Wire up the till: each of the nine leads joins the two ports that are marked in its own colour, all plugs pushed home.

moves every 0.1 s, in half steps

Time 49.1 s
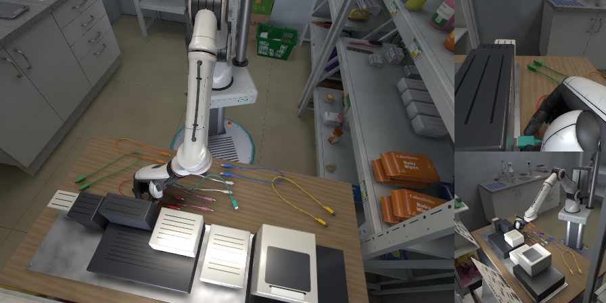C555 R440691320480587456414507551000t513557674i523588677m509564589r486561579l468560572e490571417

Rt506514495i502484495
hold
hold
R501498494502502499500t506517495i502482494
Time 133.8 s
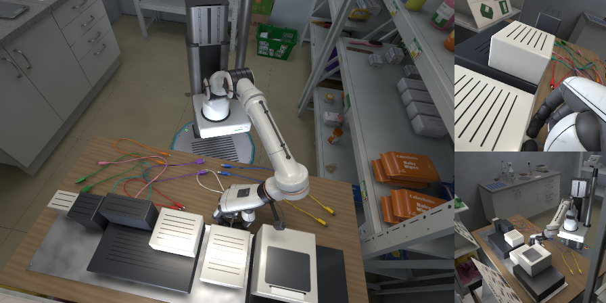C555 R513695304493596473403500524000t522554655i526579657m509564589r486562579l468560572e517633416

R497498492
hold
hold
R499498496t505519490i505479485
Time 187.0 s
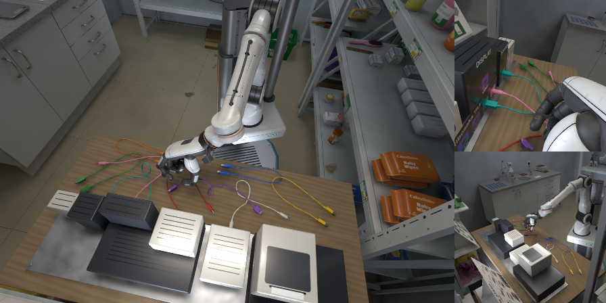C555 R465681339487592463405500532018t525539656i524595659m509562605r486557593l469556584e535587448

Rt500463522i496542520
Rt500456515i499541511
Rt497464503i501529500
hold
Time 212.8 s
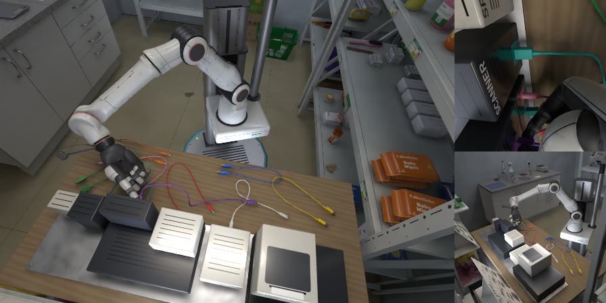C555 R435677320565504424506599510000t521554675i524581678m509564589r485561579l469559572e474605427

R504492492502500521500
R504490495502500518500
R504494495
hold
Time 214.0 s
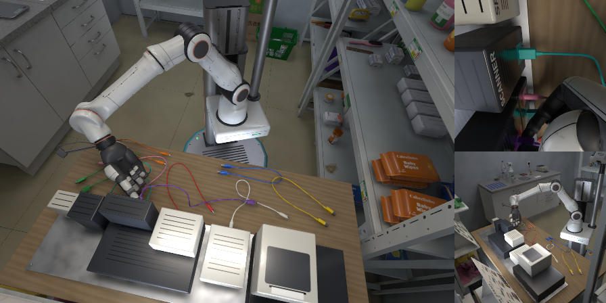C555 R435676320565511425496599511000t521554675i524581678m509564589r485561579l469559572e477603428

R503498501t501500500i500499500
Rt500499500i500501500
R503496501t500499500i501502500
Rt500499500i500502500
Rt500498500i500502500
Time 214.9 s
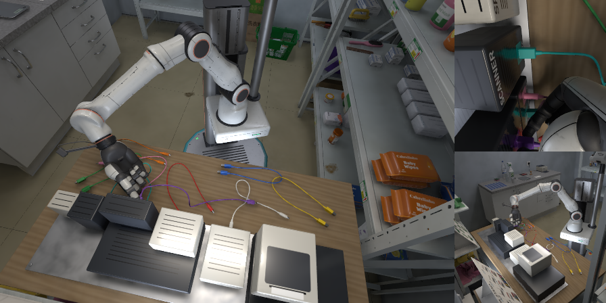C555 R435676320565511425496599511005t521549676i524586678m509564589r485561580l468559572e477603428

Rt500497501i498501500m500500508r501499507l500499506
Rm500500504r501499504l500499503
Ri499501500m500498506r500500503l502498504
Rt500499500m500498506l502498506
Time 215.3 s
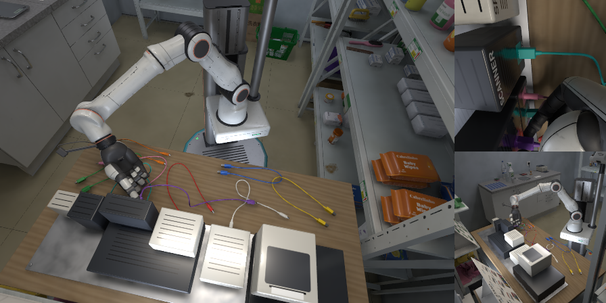C555 R435676320565511425496599511007t521546677i522587678m509562598r486558587l469556579e477603428

Rr499500503l501499504
Rm500501503r500500503l500500502
Rr500500503l500501501
Rm500501502
Rr500499502
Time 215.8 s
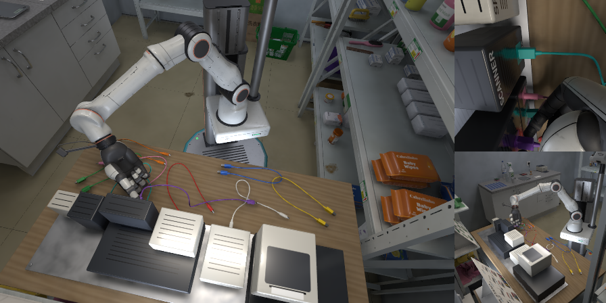C555 R435676320565511425496599511008t521545676i522588678m509561604r486558592l470556584e477603428

R502498503499500503500t500497500i499503500
R503498505501500509500t500493500i499507500
R506496508504498517500
R507492510508496526500
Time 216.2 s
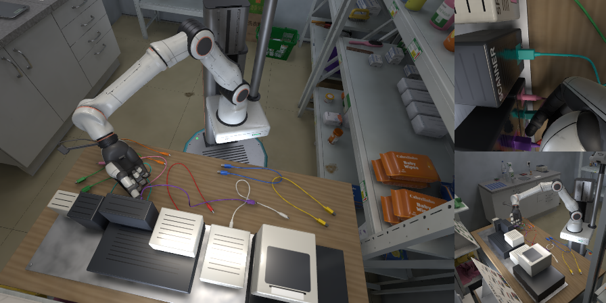C555 R435676321564518426487598513018t521539676i521594678m509562605r486557594l470556584e479601430

R504492507508496533500
R505492504509496535500
R506492506509496535500
R506490506507496536500
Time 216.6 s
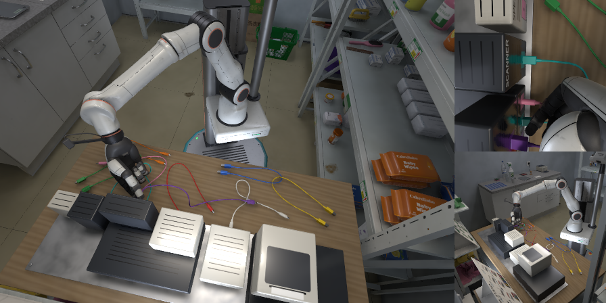C555 R436676323559539429462591517018t521539676i521594678m509562605r486557594l470556584e487596433

R506492506509496535500
R508492504509496535500
R508494504509494535500
R508494504509496535500
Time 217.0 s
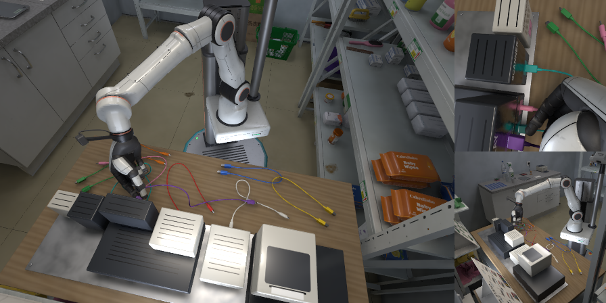C555 R436676324550557435439577521018t521539676i521594678m509562605r486557594l470556584e496592436

R508494504509496535500
R511492505508496538500
R508494504508496538500
R508494504509496535500
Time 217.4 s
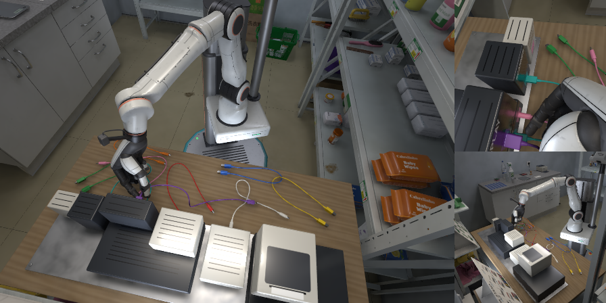C555 R437675325534572440420556522018t521539676i521594678m509562605r486557594l470556584e503590441

R508496504509496535500
R509496506507496536500
R511498505507496536500
R508496504509496535500
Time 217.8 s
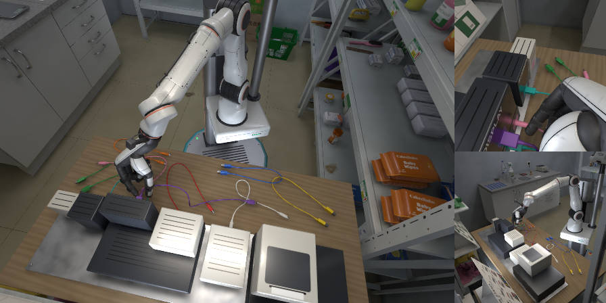C555 R437675326518581445409535521018t521538676i521594678m509562605r486557594l470556584e509588445

R508498504509496535500
R509498506509496535500
R511498505507496536500
R507498503504496528500
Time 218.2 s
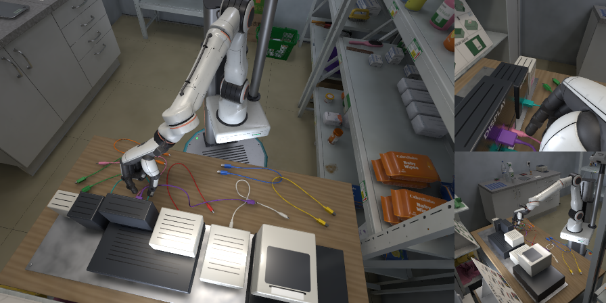C555 R438675327496587451402506519018t521538676i521594678m509562605r486557594l470556584e512587447

R504500502503498519500
hold
hold
hold
hold
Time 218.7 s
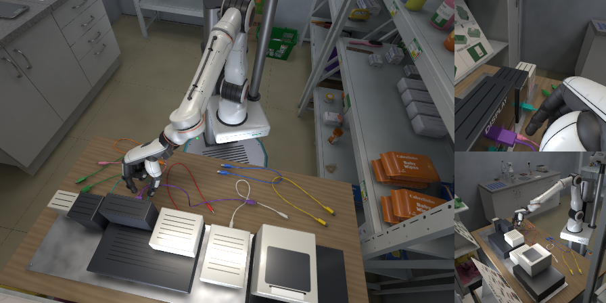C555 R438675327491587452402500518018t521538676i521594678m509562605r486557594l470556584e513587448

R499498488501500502500
R498496475
R497498471
R497496473
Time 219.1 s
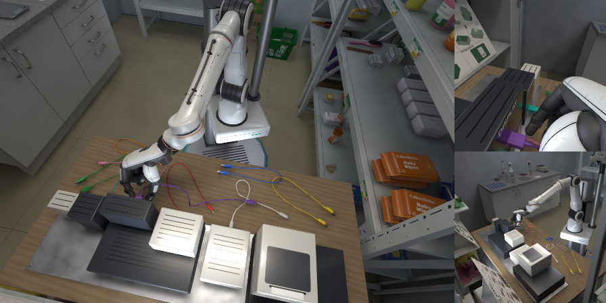C555 R438675322491588453402499518018t521538676i521594678m509562605r486557594l470556584e512588444

R496496483500498500500
hold
hold
hold
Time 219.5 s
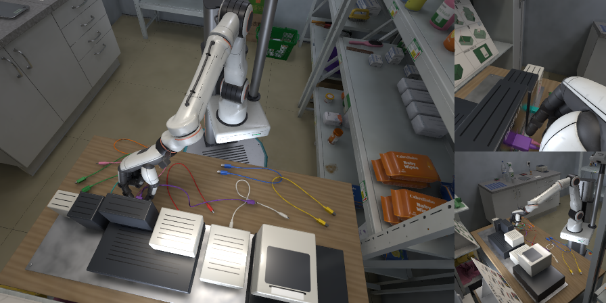C555 R437674321491588453402499517018t521538676i521594678m509562605r486557594l470556584e511588442

R501500502t500506500i500494500
hold
Ri500494500
Rt500504500i501494500
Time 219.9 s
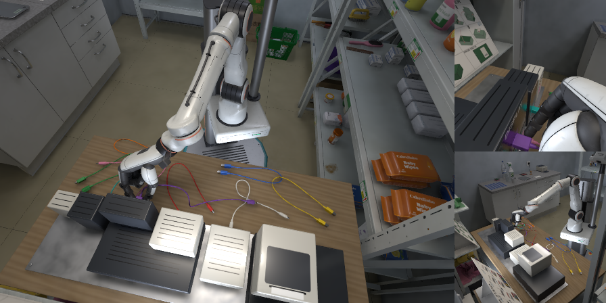C555 R437675321491588453402499517010t521544676i522589678m509562605r486557594l470556584e511588442

Rt500504500i501494500
Ri501493500
Rt500499500i500497499
Rt501509497i502488496m500500498r500500498l501500499
Rt502520494i504479492m500499495r500500496l501500496
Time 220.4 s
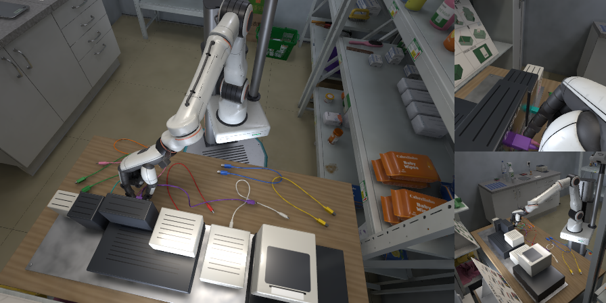C555 R437675321491588453402499517006t521546676i522585679m509562605r486557593l470556584e511588442

Rt503527491i505472489r500500496
Rm500500495r500500496l501501496
Rm500500495r500500496l501501496
Rr500501496
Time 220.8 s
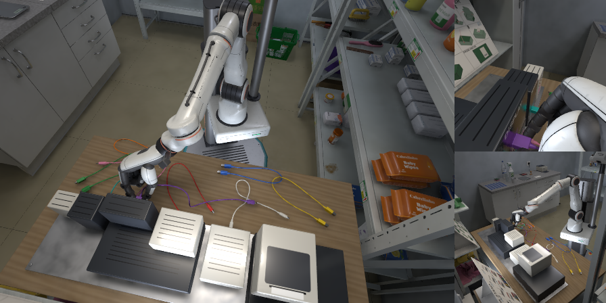C555 R437675321491588453402499518004t522548676i523584678m509562598r486557588l470557579e511588442

Rm500500496r500501496l500501497
Rm500500496r500501496l500501497
hold
R503498505m500500496r499501496l500501497
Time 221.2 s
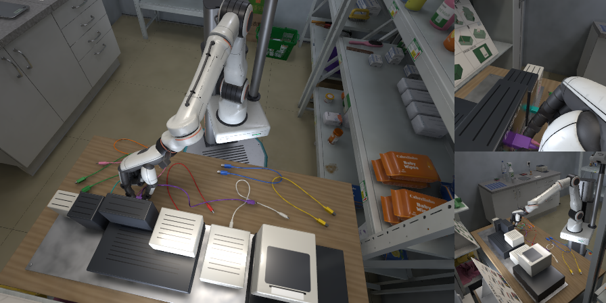C555 R437675321491588453402499518004t522548676i523584678m510562593r486558583l470558575e511588442

R503498508
R503498512m500501497r499502498
R503496515
R503498515m500502498r500502499l500501499
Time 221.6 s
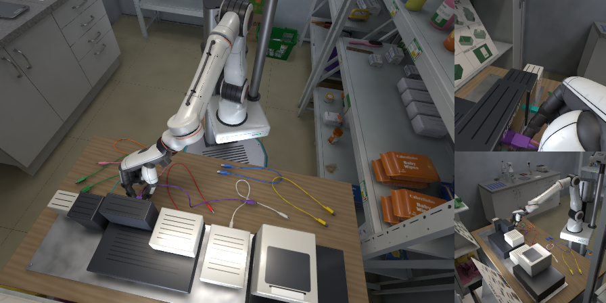C555 R438674321491587452401499517004t524548676i523584678m510563590r486560580l469559573e511588443

R502498513
hold
Rt499526491
hold
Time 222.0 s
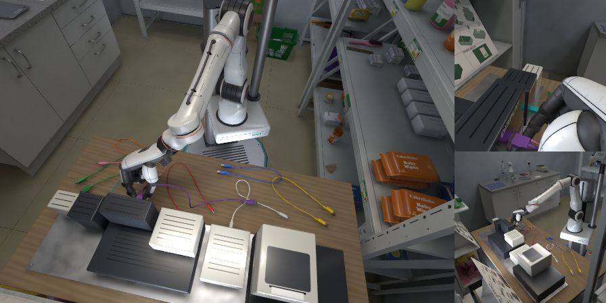C555 R438674322491588452401499517005t524548676i523584678m510564589r486561580l469560572e512588443

hold
hold
hold
R501500504
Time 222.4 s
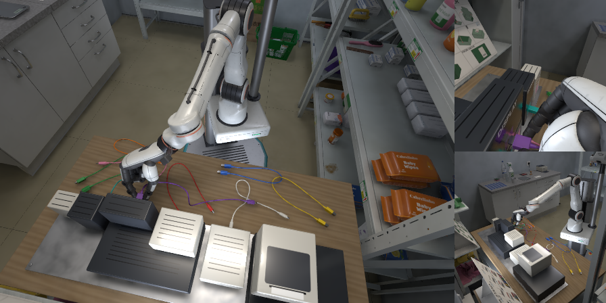C555 R438674323491588453402499517005t520548676i523584678m510564589r486561580l469560572e512588444

R502500506
R503498508t504526491
R503498508
hold
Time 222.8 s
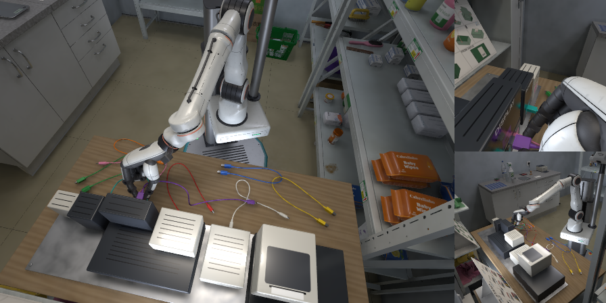C555 R438674324491588453402499517005t520548676i523584678m510564589r486561580l469560572e512588445

hold
hold
R505498526498506501500t504524492i504474490
R512492547497512502500t505522493i504476491
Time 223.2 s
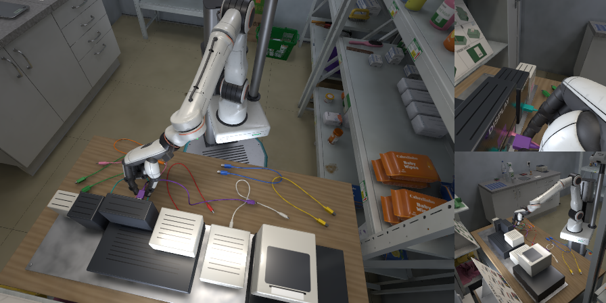C555 R439674328489587452402499520005t520548676i523584678m510564589r486561580l469560572e513587447

R528466549495516503500t504521493i503477492
R540438538495520503500i503478492
R547422524495520503500t503520493
R547418509494520502500t503520494
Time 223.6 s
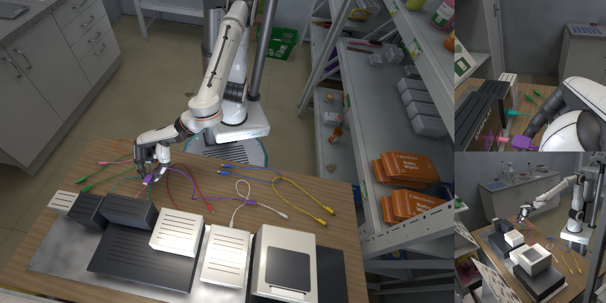C555 R447661334480584450406497534005t521548676i522584678m510564588r486561580l469560572e517586456

R545418503496520501500t503519494i504479492
R547416502497520502500
R547416502495520503500
R546416500495520503500
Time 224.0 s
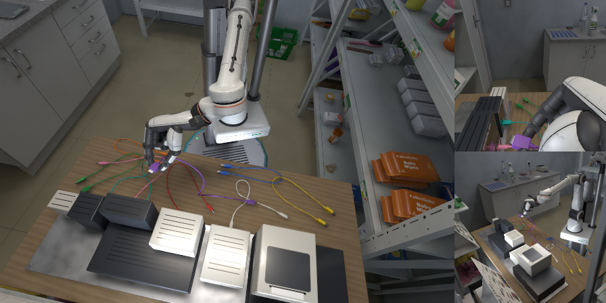C555 R456643335470582451412497548005t521548676i523584678m510564588r486561580l469560572e517586457

R544416502494522502500
R544416502494522502500
R542416501495520503500
R537414502495520503500
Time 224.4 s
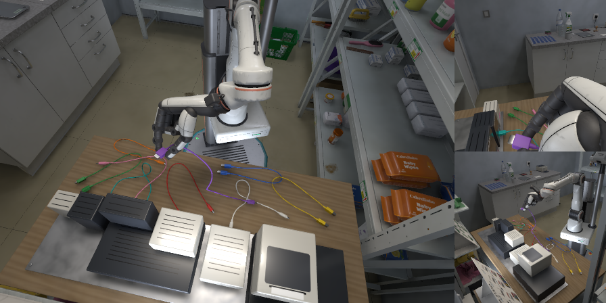C555 R464625336460579453421497561005t521548676i523584678m510564588r486561580l469560572e518587453

R527412508492520503500
R512416514492520503500
R480426523495520503500
R451444531495522503500
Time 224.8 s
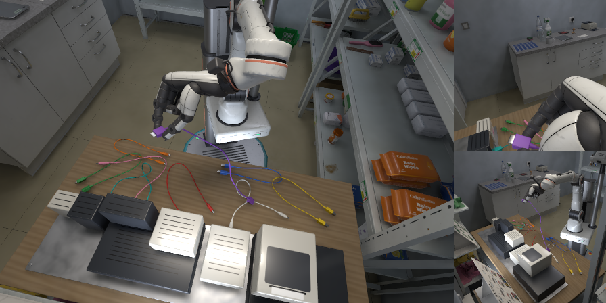C555 R463608340451576456431498573005t521548676i523584678m510564588r486561580l469560572e518587448

R431460537493522504500i502480493
R428472536493520504500
R438480529495516503500
R456486520498512504500
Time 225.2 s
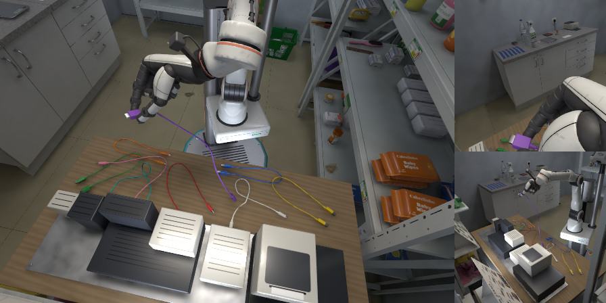C555 R449602347445573460442501581005t521548676i522584678m510564588r486561580l469560572e517587447

R479494512
R493498504
hold
hold
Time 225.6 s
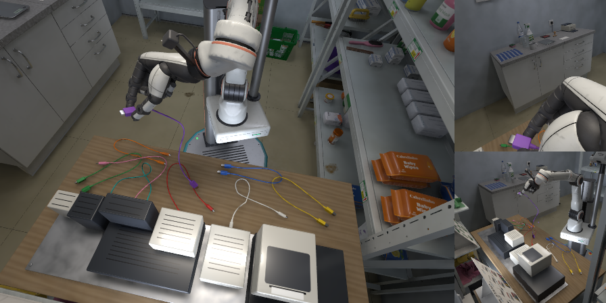C555 R447602348443572461443500582005t521548676i522584678m510564588r486561580l469560572e516587447

hold
hold
hold
R500500500
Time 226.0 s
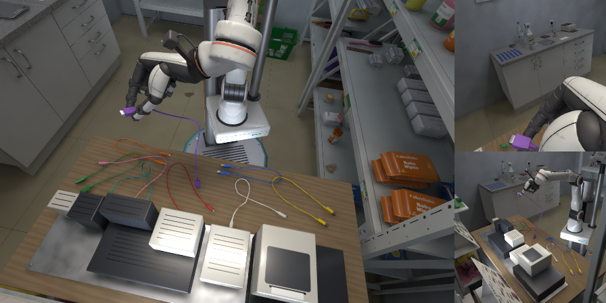C555 R447602348443572461443500582005t521548676i522584678m510564588r486561580l469560572e516587447

hold
hold
hold
hold
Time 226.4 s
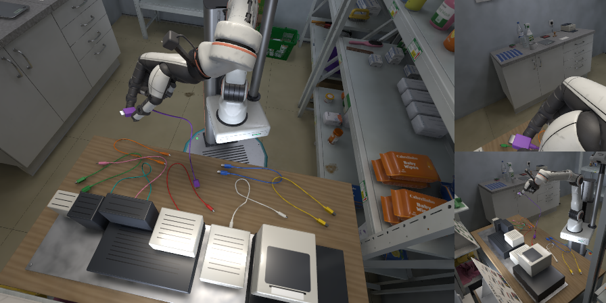C555 R447602347443572461443500582005t521548676i522584678m510564588r486561580l469560572e516587447

hold
hold
hold
hold
